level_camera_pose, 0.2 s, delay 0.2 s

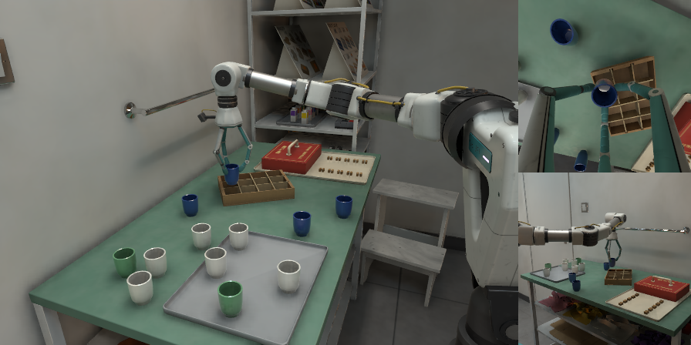R -100 431 1116, 0 100 0, 55 0 83, 41, tips 0 -27 198, 23 14 199, -23 14 199. Base. Camera 548, -1 37 93, 100 3 0
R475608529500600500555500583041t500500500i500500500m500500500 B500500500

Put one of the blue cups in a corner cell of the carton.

R475616529500600500555500583026t500521494i471480488m529483488
